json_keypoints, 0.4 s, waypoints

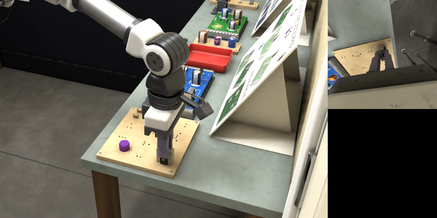R 638 -106 48, 0 0 -100, -87 -49 0, 13. Base. Camera 217 -598 612, 53 62 -58, 77 -64 1
{"arm": {"points": [638.1, -106.3, 168.1, 652.3, -98.4, 48.1, 623.8, -114.5, 48.1]}, "base": [0.0, 0.0, 0.000]}

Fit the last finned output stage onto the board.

{"arm": {"points": [638.3, -105.9, 176.5, 647.1, -101.1, 56.5, 629.5, -111.1, 56.5]}, "base": [-0.1, 0.1, 0.000]}
